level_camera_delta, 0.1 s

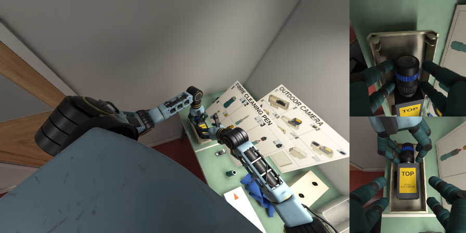R 188 601 278, -18 82 54, 95 0 31, 62, tips 19 -39 131, 19 39 131, -19 39 131, -19 -39 131. L 155 668 379, 25 96 -16, 94 -20 29, 42, tips 19 29 131, 19 -29 131, -19 -29 131, -19 29 131. Base. Head 39 59. Camera 749, 0 85 52, 100 0 0

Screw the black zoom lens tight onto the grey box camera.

R499502501500500500501t500500500i500501500m500500500r500500500 L499492500500500500499t500500500i500500500m500500500r500501500 B500500500
